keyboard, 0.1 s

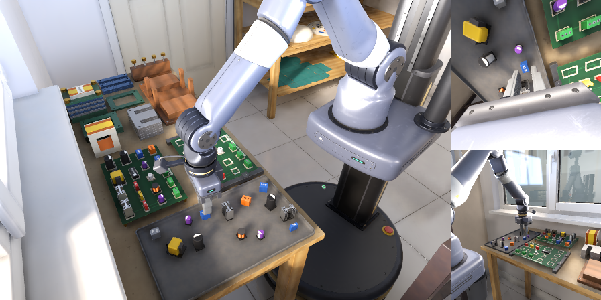R -61 604 493, 0 100 0, -40 0 92, 25. Base. Camera 655, -1 66 75, 100 2 0

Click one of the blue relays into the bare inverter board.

> f1
